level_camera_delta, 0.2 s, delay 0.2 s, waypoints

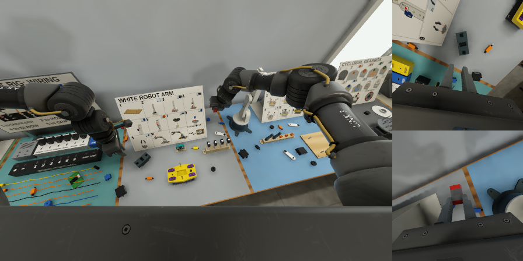R 121 578 573, -11 91 41, 99 9 6, 23. L -325 527 256, 0 100 0, 46 0 -89, 19. Base. Head 0 55. Camera 1474, 0 82 57, 100 0 0

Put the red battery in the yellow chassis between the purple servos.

R520450390499500500477 L501499500500501501500 B501500501
